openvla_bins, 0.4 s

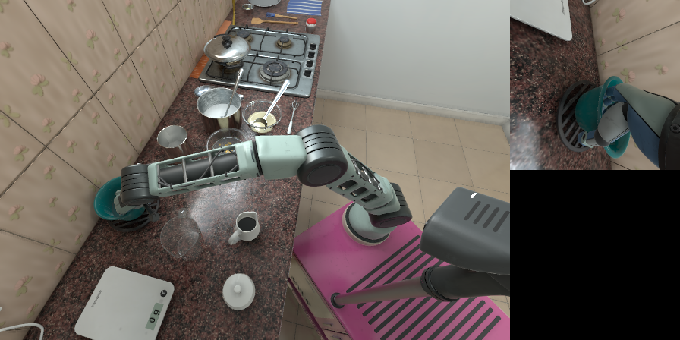R -360 109 711, 1 14 99, -94 35 -4, 55, tips 13 10 105, 17 87 104, 3 68 105, -11 68 102, -23 70 92. Camera 742, -1 -53 -85

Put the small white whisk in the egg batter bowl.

147 107 90 124 129 134 150 128 128 128 128 117 129 128 128 128 128 129 128 128 128 128
